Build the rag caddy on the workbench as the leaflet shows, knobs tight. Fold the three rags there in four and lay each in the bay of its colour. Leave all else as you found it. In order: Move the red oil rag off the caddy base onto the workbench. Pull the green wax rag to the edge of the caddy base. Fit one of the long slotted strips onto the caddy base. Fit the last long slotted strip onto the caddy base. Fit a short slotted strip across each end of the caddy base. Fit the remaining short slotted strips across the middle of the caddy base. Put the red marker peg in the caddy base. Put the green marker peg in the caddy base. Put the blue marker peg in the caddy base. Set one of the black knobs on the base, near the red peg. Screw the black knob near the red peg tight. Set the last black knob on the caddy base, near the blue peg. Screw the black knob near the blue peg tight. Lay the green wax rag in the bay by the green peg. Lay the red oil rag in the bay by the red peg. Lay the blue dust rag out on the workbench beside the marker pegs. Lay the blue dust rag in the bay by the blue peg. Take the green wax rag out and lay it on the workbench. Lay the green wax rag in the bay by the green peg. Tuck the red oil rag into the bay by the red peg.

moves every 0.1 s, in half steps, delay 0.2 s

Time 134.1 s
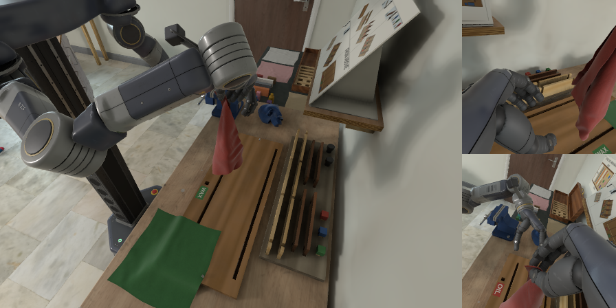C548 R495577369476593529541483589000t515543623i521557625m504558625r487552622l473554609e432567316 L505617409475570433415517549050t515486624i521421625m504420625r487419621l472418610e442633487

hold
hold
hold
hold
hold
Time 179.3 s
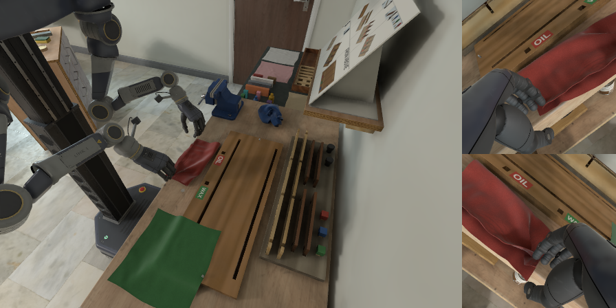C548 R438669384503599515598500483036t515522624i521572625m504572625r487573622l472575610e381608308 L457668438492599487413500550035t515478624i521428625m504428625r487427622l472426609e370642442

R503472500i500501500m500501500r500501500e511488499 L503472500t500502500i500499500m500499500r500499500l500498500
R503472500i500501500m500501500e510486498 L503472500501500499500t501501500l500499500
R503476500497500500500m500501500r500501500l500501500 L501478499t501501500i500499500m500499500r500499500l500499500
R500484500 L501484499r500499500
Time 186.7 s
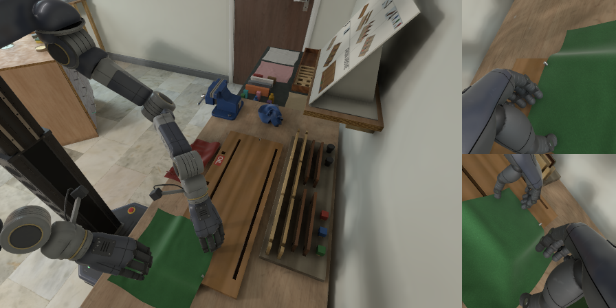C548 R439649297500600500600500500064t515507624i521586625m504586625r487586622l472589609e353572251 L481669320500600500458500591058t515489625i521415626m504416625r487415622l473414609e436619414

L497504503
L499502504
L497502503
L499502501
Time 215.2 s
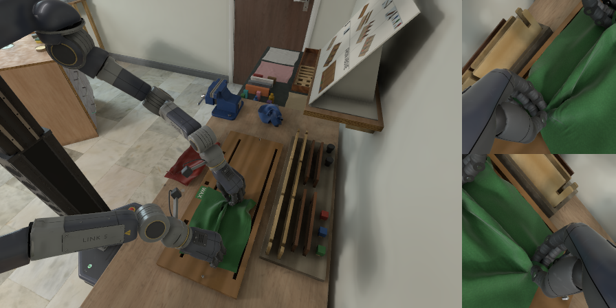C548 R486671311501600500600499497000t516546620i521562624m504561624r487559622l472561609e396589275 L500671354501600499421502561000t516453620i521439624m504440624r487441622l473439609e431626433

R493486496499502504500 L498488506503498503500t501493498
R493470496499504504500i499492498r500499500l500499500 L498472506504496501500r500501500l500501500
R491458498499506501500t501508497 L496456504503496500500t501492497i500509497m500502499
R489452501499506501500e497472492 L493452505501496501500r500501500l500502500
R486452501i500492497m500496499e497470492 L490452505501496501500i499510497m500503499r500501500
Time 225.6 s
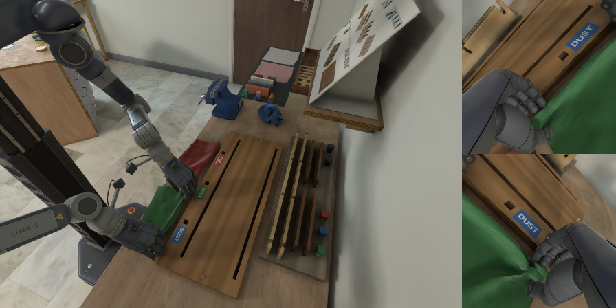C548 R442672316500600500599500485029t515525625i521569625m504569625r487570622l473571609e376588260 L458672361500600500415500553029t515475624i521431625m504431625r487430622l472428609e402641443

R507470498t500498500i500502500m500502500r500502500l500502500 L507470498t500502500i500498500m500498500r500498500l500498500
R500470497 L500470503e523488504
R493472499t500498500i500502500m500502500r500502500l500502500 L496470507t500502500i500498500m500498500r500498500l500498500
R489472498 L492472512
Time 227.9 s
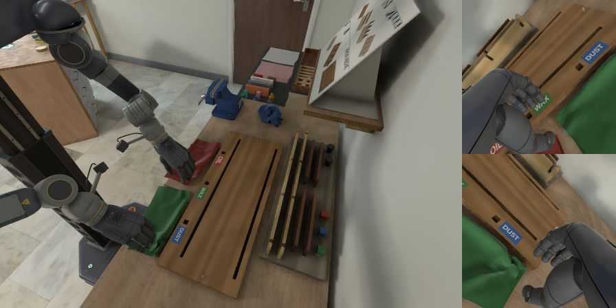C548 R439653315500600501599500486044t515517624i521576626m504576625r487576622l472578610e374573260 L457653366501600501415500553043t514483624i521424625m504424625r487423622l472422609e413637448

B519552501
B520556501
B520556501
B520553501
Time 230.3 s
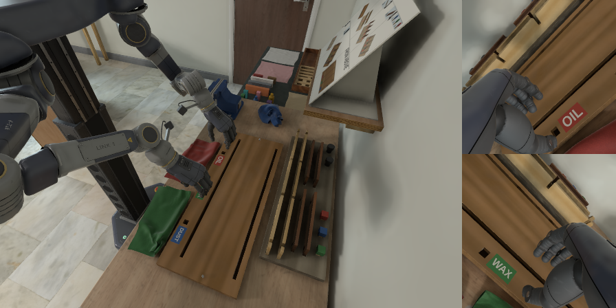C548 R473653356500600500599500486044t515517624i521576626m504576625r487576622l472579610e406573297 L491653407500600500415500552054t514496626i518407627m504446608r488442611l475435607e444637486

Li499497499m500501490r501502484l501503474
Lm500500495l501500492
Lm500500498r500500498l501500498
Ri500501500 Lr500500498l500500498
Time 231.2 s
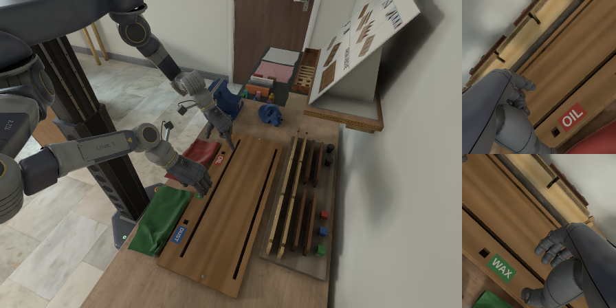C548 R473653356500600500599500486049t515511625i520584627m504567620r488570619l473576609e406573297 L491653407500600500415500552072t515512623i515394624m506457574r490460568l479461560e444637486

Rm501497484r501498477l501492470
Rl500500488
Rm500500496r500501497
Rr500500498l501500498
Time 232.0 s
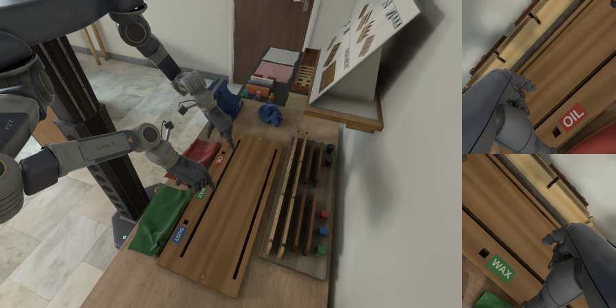C548 R474653356500600500599500486071t515488623i515604624m506544574r490540566l479538561e407573298 L492653407501600500415500552070t515511623i515396624m506457574r490460566l479461560e445637486

R536496487500504500500t500506501i500497500 L543494506500496500500t500496501i500505501
R538496488500504500500t500506502i500498501l500501499e520494507 L544496507500496500500t500496501i500507502
R536494489500506500500t501501501i500504499e522494509 L544496507499494499500t500499500i500503500
R536494489t500502500i499502499e519492512 L543494506t500497500i500503500
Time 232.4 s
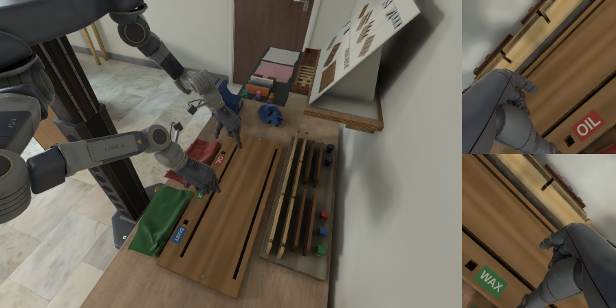C548 R481652353499600500599501483060t515494625i515596627m506544574r490540566l479539560e410572299 L501652408500600501413500550062t515506625i515401626m506457574r490460566l479461560e450634486

R538494488499504499500i500500499 L543494506500496500500i500503499
R538494488499504499500t500502499i500497499 L543496506500496500500t500497500i500504500
R536496487501504499500t500503499i500497499 L546496506499496499500t500497500i500505500
R536496487501504499500t500504500i500495500 L544494507499496499500
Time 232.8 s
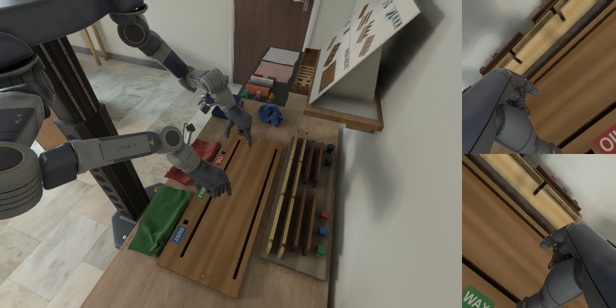C548 R490651350500600500598500480058t515497625i515596625m506544574r490540566l479539560e414571301 L511651409500600500412500547056t515503625i515406625m506457574r490460566l479461560e455631486

R536494487500506500500t500505500i500494500e521496513 L543494506500496500500t500491500i500504500e525476499
R538494488t500506500i500494500e524494516 L543496506500494500500t499500500i500502500e527476497
R538496488499504499500i500494500e521502513 L544496507t500496500i500507500m500500498r500499498l500500499
R538496488499506499500t500505500i500494500e522506514 L543494506499496499500t500497499i500505500m500499500r500499500l500500499
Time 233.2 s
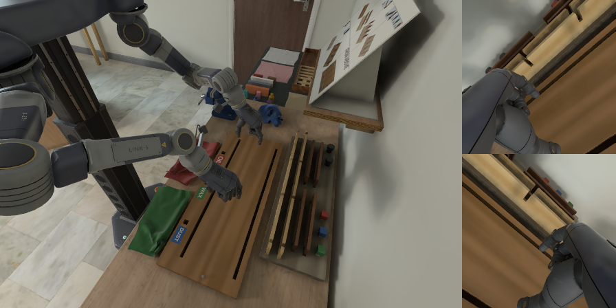C548 R499650347499600500597501476049t515503624i515589625m506544574r490540566l479539560e418570303 L521650410500600500410500543048t515497625i515411626m506457574r490460566l479461560e461627485

R536494487t500505500i500494500e519504512 L544494505500496500500t500491499i500504500m500500501l500501500
R535494488500504500500t500505500i500495500e521500516 L544494505501496499500t500499500m500500501l500500501
R535496488501506499500t500504500i500495500e522504514 L543496506500496497500t500497500i500508499m500500499r500500499l500500499
R538494488t500504500i500496500e522506514 L543494506499496499500t500496500i500505500m500500499r500501500l501500500
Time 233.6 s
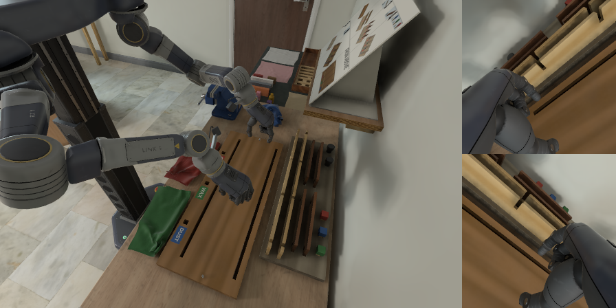C548 R507650344499600500596501473039t515509624i515582625m506544574r490540566l479539560e422571306 L532650411500600500409500541040t515492624i515417626m506456574r490459566l479461560e465622484

R538494488499504499500t500504500i500495500e522506517 L544494507500494500500t500489500i500505500m500500501
R536494487499504499500t500504500i500496500e524506518 L543494506t500498500i500503500m500500501
R536494487500504500500t500509500i500495500e524504518 L543494506500496500500t500495499i500509499m500500499r500499498l500499499
R536494487500504500500t500504500i500496500 L544494505499496499500t500497500i500504500m500500499r500499500l500499500
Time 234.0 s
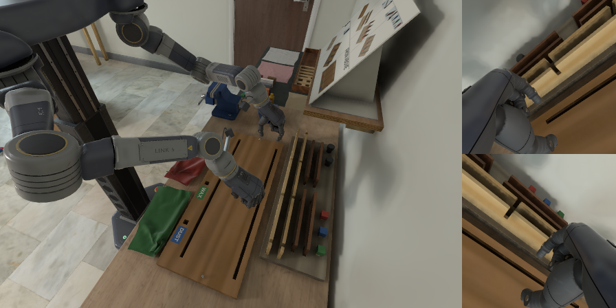C548 R516649341500600500595500470031t515514624i515576625m506544574r490540566l479539560e426572310 L542649412500600500407500538030t515485625i516424625m506456575r490460566l479461560e470619482

R539496486500504500500t500504500i500496500 L544496505499496499500t500490500i500504500m500500501
R540500485499504499500t500504500i500496500 L546500503500496500500t500496500i500503500m500500501r500500501l500500501
R545504486499504499500t500509500i500496500 L551504500t500496500
R550510483t500504500i500496500 L556510497500498497500t500496500i500503500
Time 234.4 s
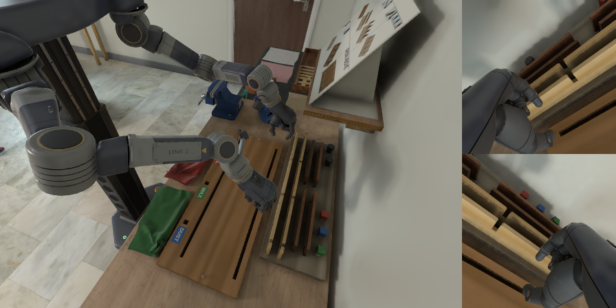C548 R524648338499600500595501467024t515519624i515572625m506544574r490540566l479539560e430573313 L551648413499600500406500535021t515479624i516429625m506457574r490459566l479460559e473615479

R550512483t500504500i500496500 L552512496i499503500
R539512486i500498500 L541510496t499496500i499503500
R524508492t500506499i500495499m500500499r500500499l500500499 L525506496t500496500i500503500
Rt500501500i500499500m500500501r500501500 L508500500
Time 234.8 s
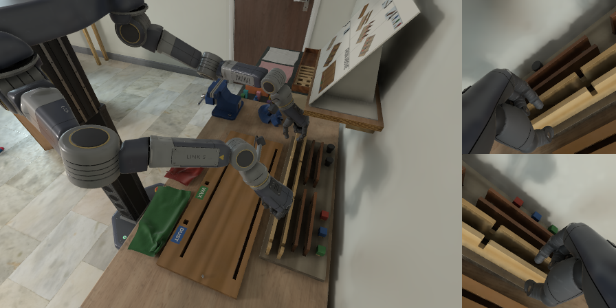C548 R536651334499600500594501466014t515526624i515567625m506544574r490540566l479539560e437579322 L564651412500600500406500534015t515475624i515433625m506457574r490459566l479461560e479609471

Rt500503499i500497499m499500500 Lt501491498i501508498m500500498r500500498l500500498
Rt500510498i501490498m500500498r500500498l500500498 L496498502t500499500i499500500m500499500r500501500l500501500
R497498500t500501500i499500500m500500501r500499500l500500501 L497500500500500500500t500494499i500506499m500500499r500500499l500500499
Rt501506499i501495499m500500499r500500499l500500499 Lt500502501i500498501m500500501r500500501l500500501
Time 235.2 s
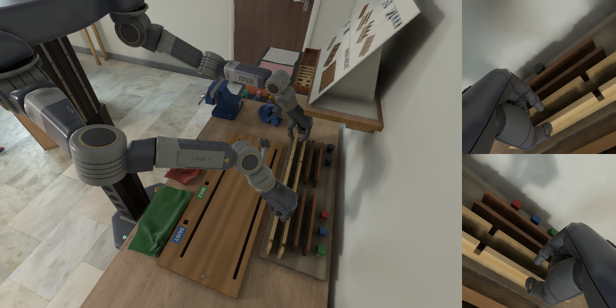C548 R537652334500600500594500466006t515532623i516561624m506544573r490541565l479539559e438580323 L565651412500600500406500534006t516468623i516438624m506456573r490460565l479461559e479608470

Rt500495501i499505501m500500501r500500501l500500501 Lt500503501i500498501
Ri499504501r500500501
Rm500500501
R497506500e508504509 L497506500
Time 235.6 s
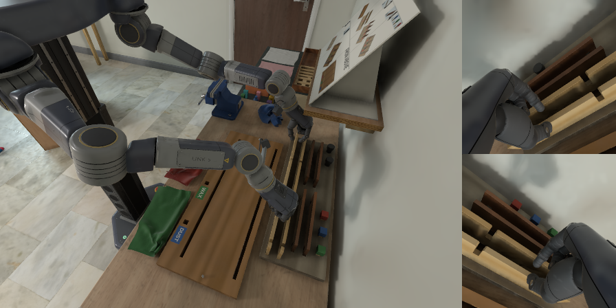C548 R537652334500600500594500466007t515531624i515563625m506544574r490540565l478539559e438580323 L566652412500600500406500534009t515470625i516436625m506456574r490460566l478461560e479608470

R499516499e508508512 L499518501
R499524501e505518512 L499524501
R499526501e505518512 L500524500t500498500i500502500
R499524499 L499524499t500494499i500505499r500500499l501500499
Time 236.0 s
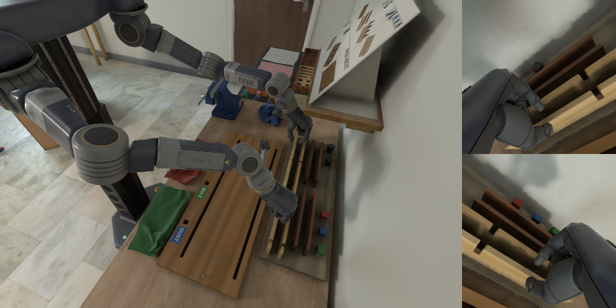C548 R538655334500600500594500466010t515529624i515564625m506544574r490540566l478539559e439581324 L566655412500600500406500534010t515471625i515436626m506456574r490460566l478461560e479609469

R497522500 L497524500t500498500i500502500r499500500l501500500
R496514502 L496514502r499500500
L496504502r500500501
Lr501500500
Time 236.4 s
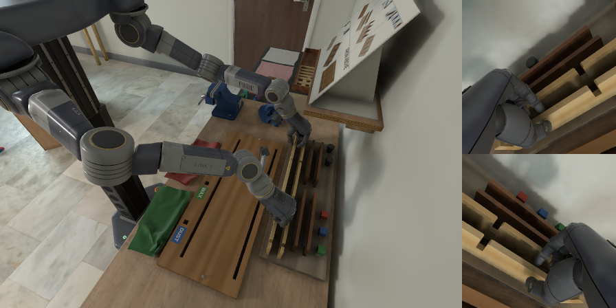C548 R538660334500600500594500466010t515529624i515564625m506544574r490540566l478539559e439584325 L566660412500600500406500534005t515468624i516438625m506456574r490460566l479461559e478610468

hold
Rt500502500i500498500 Lt500497500i500503500
Rt500504500i501496500 Lt500495499i500505499
Rt500504500 Lt500498500i500502500
Rt500502500 L497498500t500494498i501506498
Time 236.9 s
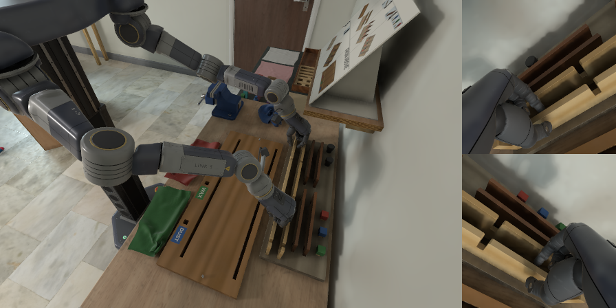C548 R538660334500600500594500466008t515530624i515563625m506544574r490540566l478539559e439584325 L566660412500600500406500534004t515467625i516440626m506456574r491460566l479461560e478610468

Rt501508498i501492498m500500498r500500499l501500499 Lt501488496i502511496m500500497r500500497l500500497
R497500500t499500500i499500500m499500500r499500500l501500500 Lt501489497
Rt500507498i500493498m500500499r500500499l500500499 Lt501490497m500500497r499500497
R496498502t501513495i502488495m500500497r500500497l500500497 Lm500500497r499500497l501499498
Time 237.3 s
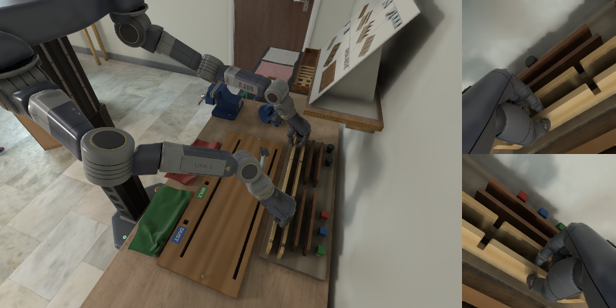C548 R538660334500600500594500466000t516536623i516557625m506544573r490540565l479539559e439584325 L566660412500600500406500534000t516463624i516443625m506456572r491460564l479461558e478610468

Rt501514495i502486495 Lt501490496i502510496m500500497r500500497l501499498
Rt502517494i503483493m500500497r500500497 Lt502483493i503517493m500500497r500500497l500499498
Rt502517493m500500497r500500497l501501498 Lt502481492i503519492m500500497r500500497l500500498
Rt502519493i503482492m500500497l501501498 Li503519492m500500497l500500498
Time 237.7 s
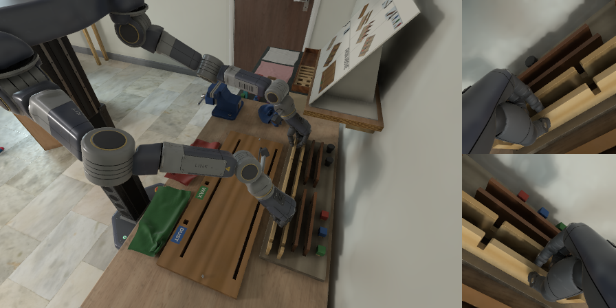C548 R538660334500600500594500466000t515537623i516556624m506544571r490540563l479539556e439584325 L566660412500600500406500534000t516462623i517443624m506456569r490460561l479460555e478610468

R497498500m500500497r500500497l501501498 L497498500m500500497r500499497l500499498
Rm500500497l500500498 Lm500500497l500499498
Rm500500497r500501497l500500498
R496498502 Lm500499498r500499499l500499499
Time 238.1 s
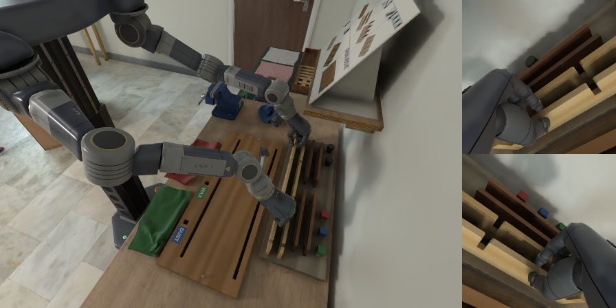C548 R538660333500600500594500466000t515538623i516556624m506544567r490540559l479540554e439584325 L566660412500600500406500534000t516462623i517444625m506456565r490459558l478459552e478610468

Rm500501497l500501499
hold
Rr499501499l500501499 Lr499498499
hold
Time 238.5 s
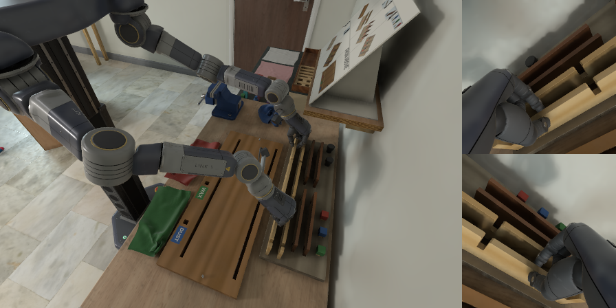C548 R538660334500600500594500466000t515538623i516556624m506545563r490541557l479541552e439584325 L566660412500600500406500534000t516462623i517444625m506455563r490458556l478458551e478610468

hold
Rr500502499
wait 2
R496490502 L497490500
R496482502 L497482500
R497478500 L497476500
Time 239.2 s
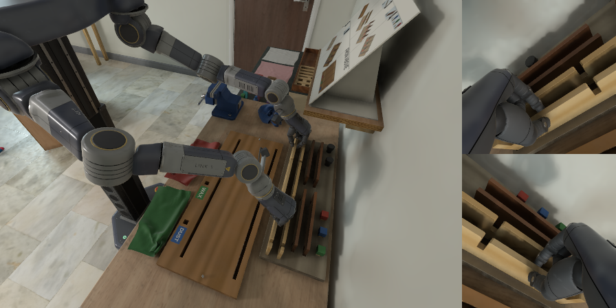C548 R538660334500600500594500466000t515538623i516556624m506545563r490543556l478542551e439584325 L566660412500600500406500534000t516462623i517444625m506455563r490457556l478458551e478610468

R496478502 L497476500
R496478502 L497478500
R496480502 L494480500
R497488500
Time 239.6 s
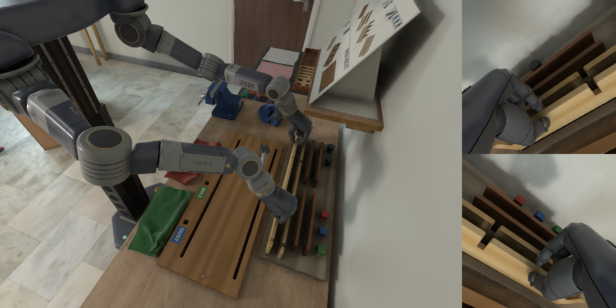C548 R538656334500600500594500466000t515538623i516556624m506545563r490543556l478542551e439582324 L566656412500600500406500534000t516462623i517444625m506455563r490457556l478458551e479609469

R499494501
L497498500
hold
R496496502 L496496499
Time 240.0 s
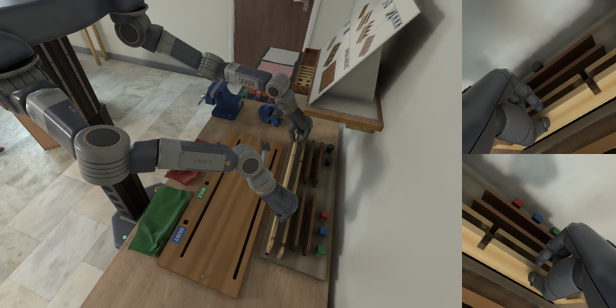C548 R538654334500600500594500466000t515538623i516556624m506545563r490543556l478542551e439581324 L566654412500600500406500534000t516462623i517444625m506455563r490457556l478458551e479609469

R494488500 L496488499e506488500
R491480498 L491480498
R480482490 L478480489t503481492
R466490481 L465488479
R460494475e473488468 L462496474
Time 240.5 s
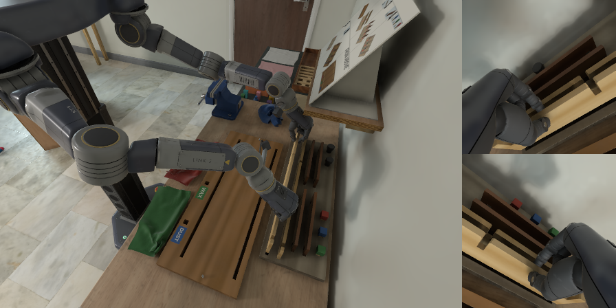C548 R537652333500600500594500466000t515538623i516556624m506545563r490543556l478542551e437579321 L565652411500600500406500534000t516462623i517444625m506455563r490457556l478458551e479608470

R460496475e471488469 L460498473
R459498477e473492470 L460498475
R460498478e471498472 L460498475
R463496478e472494475 L462498477
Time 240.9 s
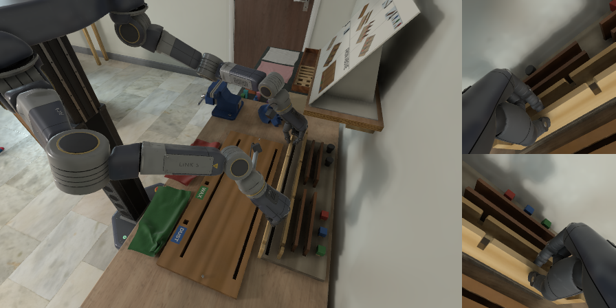C548 R529651327500600499594500466000t515538623i516556624m506545563r490543556l478542551e430577313 L557651406500600500406500534000t516462623i517444625m506455563r490457556l478458551e477611471

R462498477 L460498475
R460498478 L460498475
R460498478 L460498475
R462500477 L460500475
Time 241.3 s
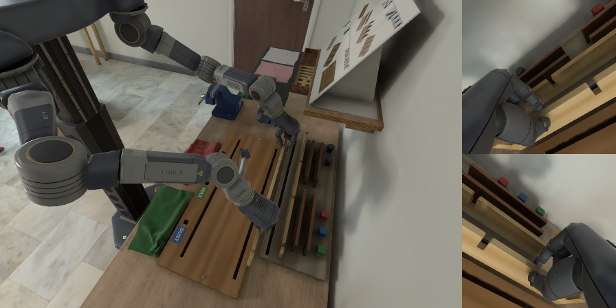C548 R521651322500600499594500466000t515538623i516556624m506545563r490543556l478542551e423575307 L549651400500600500406500534000t516462623i517444625m506455563r490457556l478458551e475614470

R465504479 L463502478
R475508489 L477508487
R489512498 L488514495
R496508502 L497510500
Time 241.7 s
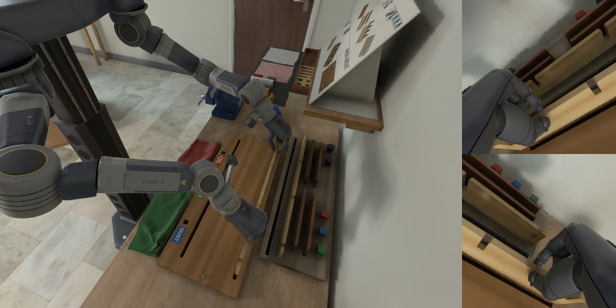C548 R514652317500600500594500466000t515538623i516556624m506545563r490543556l478542551e417575303 L542652395500600500406500534000t516462623i517444625m506455563r490457556l478458551e474616469

R500502503
Rt503518493
hold
hold
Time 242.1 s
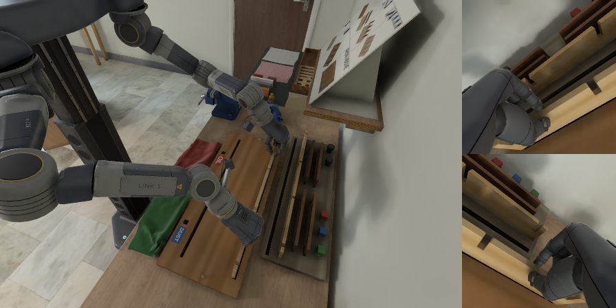C548 R513654317500600500594500466000t515538623i516556624m506545563r490543556l478542551e417576303 L542654395500600500406500534000t516462623i517444625m506455563r490457556l478458551e473617469

R497500503500500497500e501498501 L496500502499500499500t504482493i503520491
R496502504e501498501 L496504502498500496500
R496504504498500496500 L496506502498500496500
R496506504498500496500 L497504503498500496500
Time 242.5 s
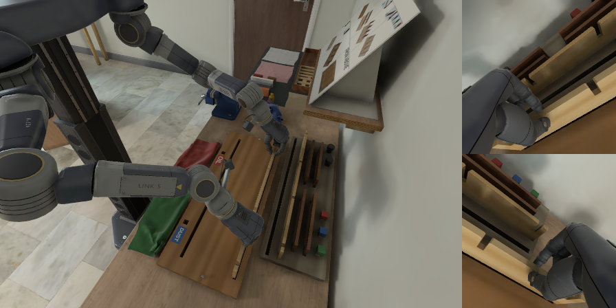C548 R513654317501600500594499466000t515538623i516556624m506545563r490543556l478542551e416576303 L541655395502600500406502534000t516462623i516444624m507455563r490457556l478458551e473618470

R496506504498500496500 L497506503498500496500
R496504504498500496500 L496504502498500496500
R497502503 L496502502
hold
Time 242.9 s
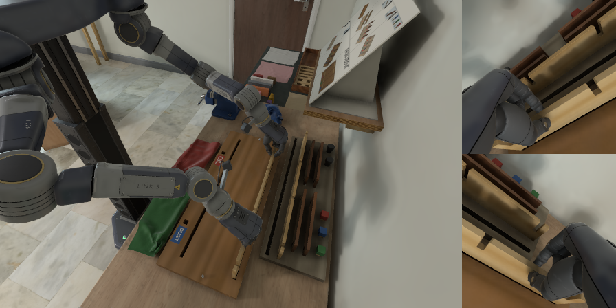C548 R513656317504600498594496466000t515538623i516556624m506545563r490543556l478542551e416577302 L541656395504600498406505534000t516462623i516444624m507455563r490457556l478458551e471619471

hold
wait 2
R499500501 L497500500
R497502500 L497502500
R497504503 L497504500
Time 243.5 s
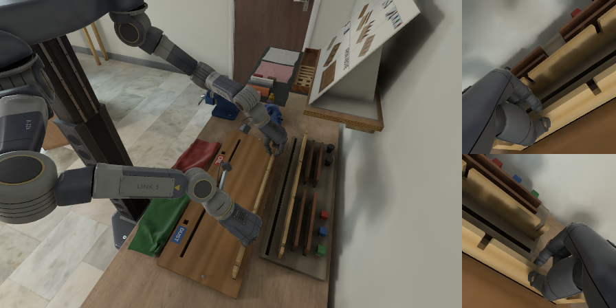C548 R513656317504600498594495466000t515538623i516556624m506545563r490543556l478542551e416578302 L541656395505600498406505534000t516462623i516444624m507455563r490457556l478458551e471619471

R497504503 L497504500
R497504503 L499504501
R497502503 L499504501
R499504501 L497502500
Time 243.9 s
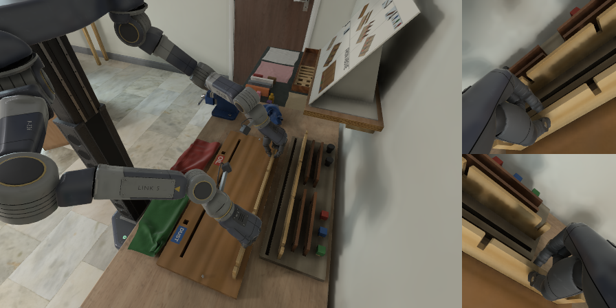C548 R513658317504600498594495466000t515538623i516556624m506545563r490543556l478542551e416578303 L541658395505600498406505534000t516462624i516444624m507455563r490457556l478458551e471620471

R499504501 L497502500
R497504503 L497504500
R497504503 L499504501
R497504503 L499504501
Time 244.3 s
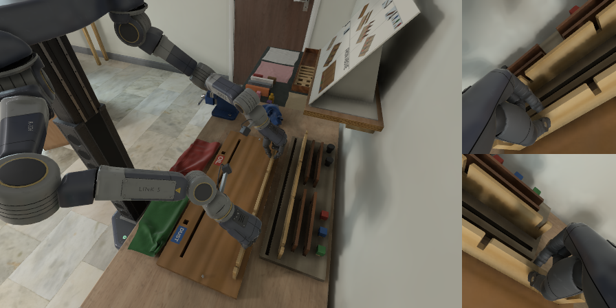C548 R513659317504600498594495466000t515538623i516556624m506545563r490543556l478542551e416579303 L541659395505600498406505534000t516462624i516444624m507455563r490457556l478458551e470620470

R497504503 L496504502
R497504503 L496504502
R499502501 L499502501
R499502501 L497502500
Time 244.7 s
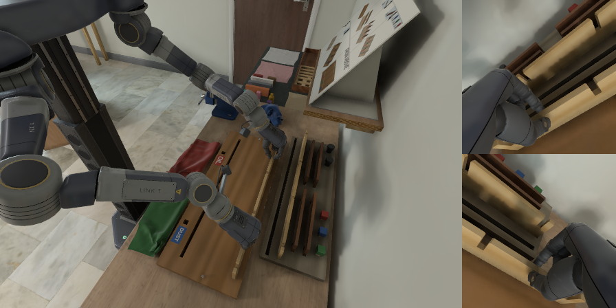C548 R513660317504600498594495466000t515538623i516556624m506545563r490543556l478542551e416580303 L541660395505600498406505534000t516462624i516444624m507455563r490457556l478458551e470621470

L497502500
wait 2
R497504503
R497506503 L497504500
R497508503 L497506500
L497508500
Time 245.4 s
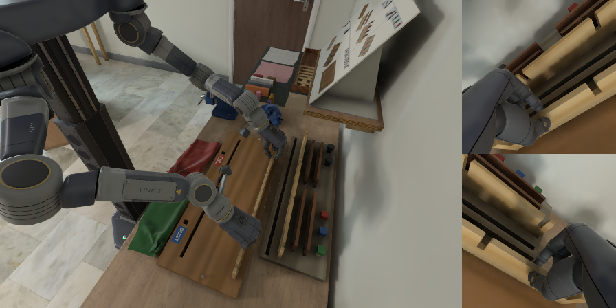C548 R513660317505600498594495466000t515538623i516556624m506545563r490543556l478542551e416581303 L541661395505600498406505534000t516462623i516444624m507455563r490457556l478458551e470621470

R499510501 L497510500
R499512501 Le504498501
L497510500
hold
